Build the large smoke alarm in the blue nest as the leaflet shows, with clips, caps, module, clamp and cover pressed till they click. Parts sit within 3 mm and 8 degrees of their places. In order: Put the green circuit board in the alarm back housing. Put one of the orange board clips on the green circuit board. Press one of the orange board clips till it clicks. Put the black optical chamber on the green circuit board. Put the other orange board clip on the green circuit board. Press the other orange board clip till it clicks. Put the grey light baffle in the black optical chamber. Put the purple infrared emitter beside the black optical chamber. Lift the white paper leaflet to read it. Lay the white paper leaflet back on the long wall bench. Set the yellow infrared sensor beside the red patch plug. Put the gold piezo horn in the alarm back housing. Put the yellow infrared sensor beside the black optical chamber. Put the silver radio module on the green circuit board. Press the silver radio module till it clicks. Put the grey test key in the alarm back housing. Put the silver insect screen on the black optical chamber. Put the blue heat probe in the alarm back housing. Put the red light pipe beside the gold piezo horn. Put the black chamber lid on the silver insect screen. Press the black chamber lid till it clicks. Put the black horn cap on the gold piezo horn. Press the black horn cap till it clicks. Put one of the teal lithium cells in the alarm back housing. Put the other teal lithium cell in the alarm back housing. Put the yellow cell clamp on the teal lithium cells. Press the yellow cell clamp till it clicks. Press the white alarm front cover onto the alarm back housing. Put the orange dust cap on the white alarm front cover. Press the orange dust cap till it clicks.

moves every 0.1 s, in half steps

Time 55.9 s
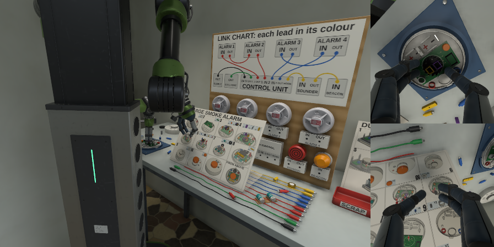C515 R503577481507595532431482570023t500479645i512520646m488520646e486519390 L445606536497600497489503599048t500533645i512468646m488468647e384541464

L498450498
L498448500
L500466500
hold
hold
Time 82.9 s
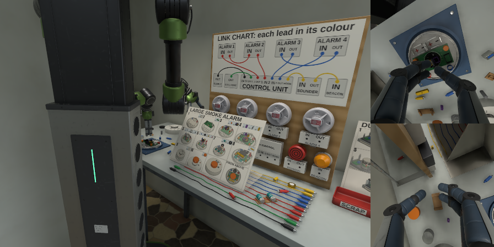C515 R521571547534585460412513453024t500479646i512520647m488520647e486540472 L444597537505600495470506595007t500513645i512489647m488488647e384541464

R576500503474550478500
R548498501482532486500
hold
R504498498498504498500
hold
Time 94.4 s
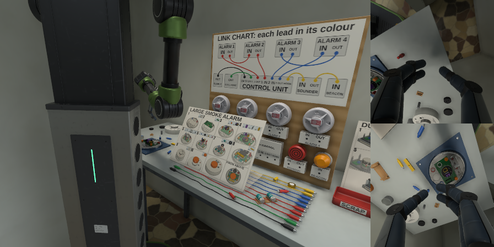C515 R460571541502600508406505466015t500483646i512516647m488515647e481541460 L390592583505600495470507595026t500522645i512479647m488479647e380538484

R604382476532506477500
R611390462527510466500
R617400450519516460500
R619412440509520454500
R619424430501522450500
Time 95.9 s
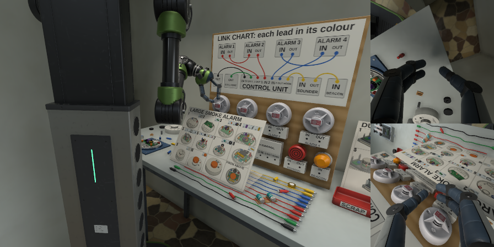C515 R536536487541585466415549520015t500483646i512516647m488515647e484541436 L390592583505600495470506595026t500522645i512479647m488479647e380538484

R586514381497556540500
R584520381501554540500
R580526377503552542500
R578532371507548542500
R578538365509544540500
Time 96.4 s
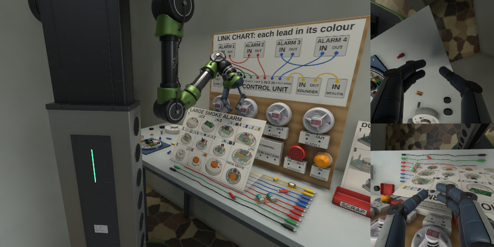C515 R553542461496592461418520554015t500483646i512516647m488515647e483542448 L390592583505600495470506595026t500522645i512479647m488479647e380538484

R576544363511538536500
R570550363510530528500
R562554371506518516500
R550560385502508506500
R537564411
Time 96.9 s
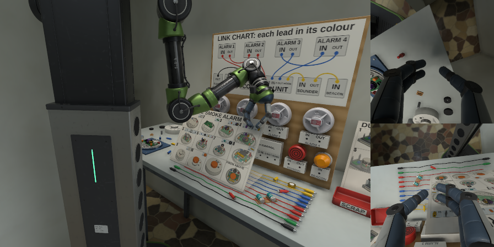C515 R567554434474591469427503569015t500483646i512516647m488515647e493542453 L390592583505600495470506595026t500522645i512479647m488479647e380538484

R525558436
R513538466
R504518484
hold
hold
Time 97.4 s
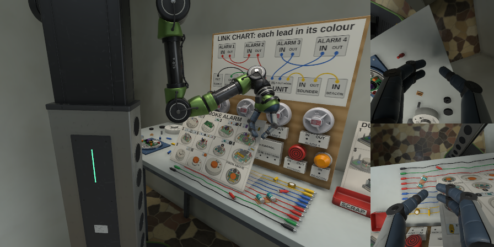C515 R570560428475591468427504568015t500483646i512516647m488515647e491542452 L390592583505600495470506595026t500522645i512479647m488479647e380538484

hold
hold
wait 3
R504474508504498496500
R512448518508494492500
R522420530512488486500
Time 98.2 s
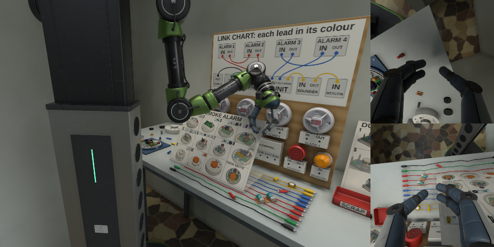C515 R571555431478593470426504567015t500483646i512516647m488515647e493542452 L390592583505600495470506595026t500522645i512479647m488479647e380538484

R527408538516484484500
R539400551522480478500
R547402563526476476500
R553416571530472474500
R553436575532472475500
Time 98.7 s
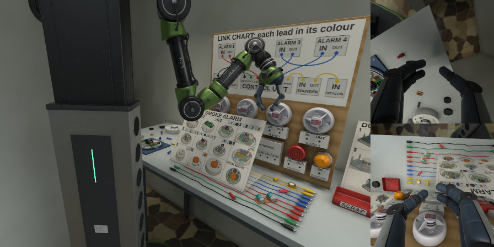C515 R581535444498599486416506554015t500483646i512516647m488515647e504540454 L390592583505600495470506595026t500522645i512479647m488479647e380538484

R551468569532474477500
R543492559530478480500
R527504538520484486500
hold
hold
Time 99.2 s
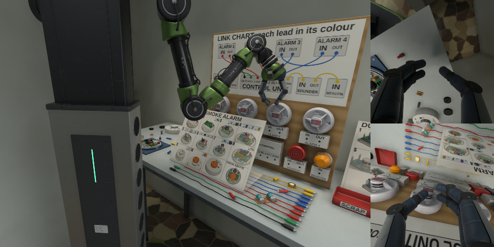C515 R589533455510599502410508544015t500483646i512516647m488515647e507540454 L390592583505600495470506595026t500522645i512479647m488479647e380538484

R498500498
hold
R494500500t500496500i500503500m500504500 L500496498500498500500t500502500i500498500m500498500
R476498520496502498500t500493500i500507500m500508500 L502476498500486498500
R453498543492502498500 L504454496498470498500
R429498567488504498500m500505500 L508446496498446496500
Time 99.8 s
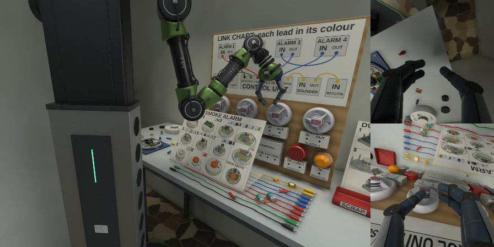C515 R586533458511599500411510544026t500478646i512521647m488521647e504540455 L390589583506600495463507593029t500524645i512478647m488477647e380538484

R411502583486502498500 L510452496496428494500
R396502594484502496500 L514462494496416492500
R388504600482500496500 L514468494498408492500
R382504604484496496500 L516472492500406492500
R380504604486492494500 L518474492500404492500
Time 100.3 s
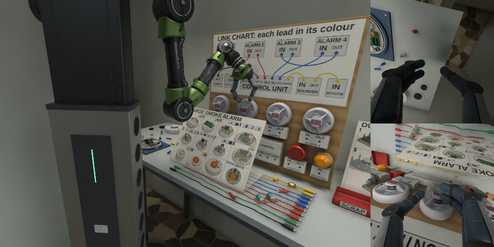C515 R564534478515598487412519543029t500476646i512523647m488523647e490542455 L394580582514599500416512553030t500524645i512477647m488477647e383536489

R376504602490482486500 L518476492500404492500
R374506600492472478500 L518476492504404490500
R370506598496462472500 L518476490514410488500
R369504594500456472500 L518476490526414484500
R367504590506452476500 L518478488540420479500
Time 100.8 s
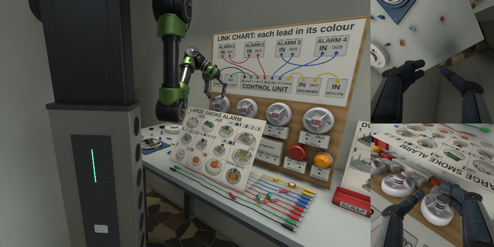C515 R536535501535593487410537522029t500476646i512523647m488523647e485542445 L398575582517597519403519487030t500524645i512477647m488477647e385535491

R367506588508448482500 L518480486546424473500
R367510586512446490500 L516480486545424467500
R367512582514446502500 L516480490539422463500
R365518578516448516500 L516482492533420459500
R363524572514450528500 L516482492527420454500
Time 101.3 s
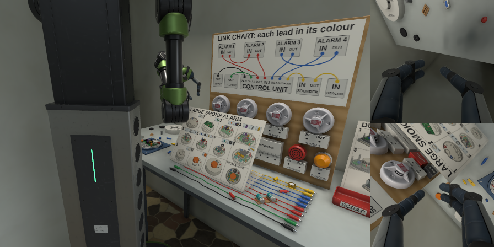C515 R507537519542590510410543490029t500476646i512523647m488523647e489542443 L402570580514580558432550447030t500524645i512477647m488477647e382539478

R361532564509450542500 L516482492521420452500
R361536554503452554500 L516482492517418450500
R359540542499452562500 L516482492509418450500
R359542532495452562500 L516484494503418450500
R362540520489456556500 L516482496495416452500
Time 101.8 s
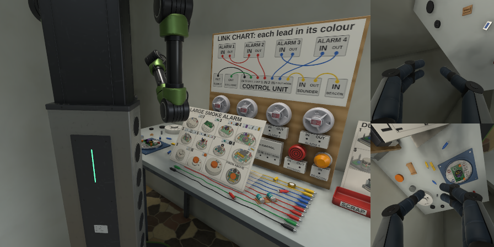C515 R476545531501598520410509458029t500476646i512523647m488523647e488542448 L406567579500570572496571430030t500524645i512477647m488477647e381540473

R370536514483460548500 L516480496489416454500
R386532506485466536500 L516480496483416458500
R408530501492470526500 L516480496477416462500
R440520499498480516500 L518478498471414466500
L518476498466414469500
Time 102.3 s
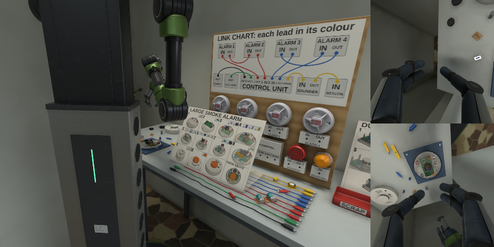C515 R452552532473596508424484437029t500476646i512523647m488523647e487542451 L409563579481581555560554441030t500524645i512477647m488477647e384538482

R492502498 L520476498464414475500
L518476498462414481500
L520476498460414487500
L520476500458414493500
L520476500456414501500
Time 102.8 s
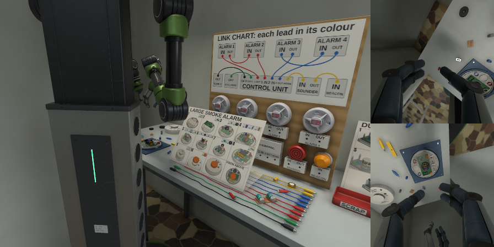C515 R451553532471595508425483436029t500476646i512523647m488523647e487542451 L413558578470595512593532481030t500524645i512477647m488477647e389531498

L520476500456414505500
L520478498458414511500
L518482498460416513500
L516488498470416512500
L514500498482418508500
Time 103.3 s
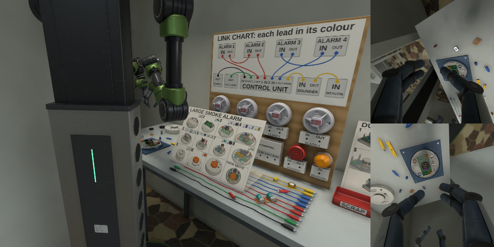C515 R451553532471595508425483436029t500476646i512523647m488523647e487542451 L417554578472588462586540531030t500524645i512477647m488477647e393521513

L510520496492430504500
L508536496496446502500
L504532496498468500500
hold
hold
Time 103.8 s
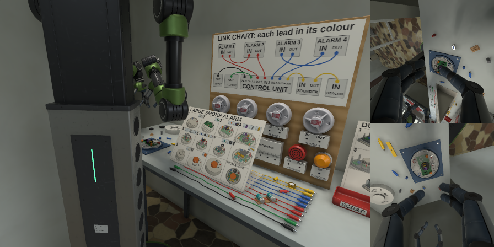C515 R451553532471595508425483436029t500476646i512523647m488523647e487542451 L420559577487586450568544558030t500524645i512477647m488477647e392522513

hold
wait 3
L498500496
hold
hold
hold
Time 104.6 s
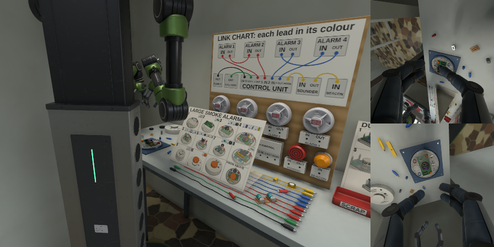C515 R451553532471595508425483436029t500476646i512523647m488523647e487542451 L419560577487586451568544558030t500524645i512477647m488477647e392522513

R500498498 L498496498
R500490498e498490504 L498488498e500488502
R500474498e498476504 L500474498e500474502
R498456498e498460504 L500456498e502458502
R498442498e496452508 L500442496e502448504
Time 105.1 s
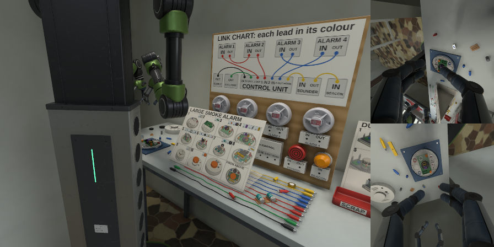C515 R451548532471595508425483436029t500476646i512523647m488523647e487539451 L419554577487586451568544558030t500524645i512477647m488477647e392519513

R500438496e496448508 L500436496e502446504
R500440496e496450508 L500440498e502446504
R500450498e498450504 L500448498e500448504
R500450498e498450502 L500450498e500448502
R500452498e500450500 L498452498e500448502
